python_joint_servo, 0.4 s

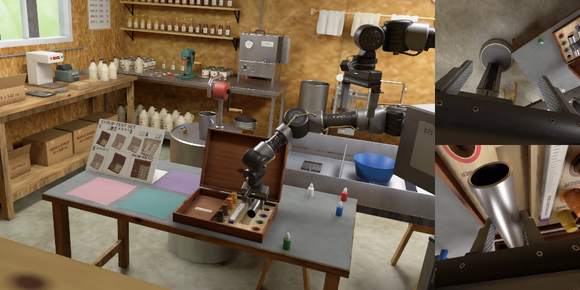R joints 83 39 -129 60 -73 6 -113, 485 -553 91, -29 -31 -91, 74 -68 0, 42. L joints 159 -17 -138 70 -17 83 -152, 452 -70 653, 0 0 -100, 0 -100 0, 110. Torso joints 861. Base. Camera 1311 874 924, -38 -87 -32, -92 38 6
right.servo_j([1.451, 0.677, -2.247, 1.040, -1.267, 0.108, -1.979])
right.gripper.move(0.042)
left.servo_j([2.780, -0.295, -2.408, 1.230, -0.300, 1.449, -2.661])
left.gripper.move(0.110)
torso.move(0.861)
base.move(0.000, 0.000, 0.000)

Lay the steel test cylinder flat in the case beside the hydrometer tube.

right.servo_j([1.387, 0.598, -2.291, 0.807, -1.225, 0.205, -2.093])
right.gripper.move(0.036)
left.servo_j([2.781, -0.294, -2.407, 1.232, -0.300, 1.448, -2.661])
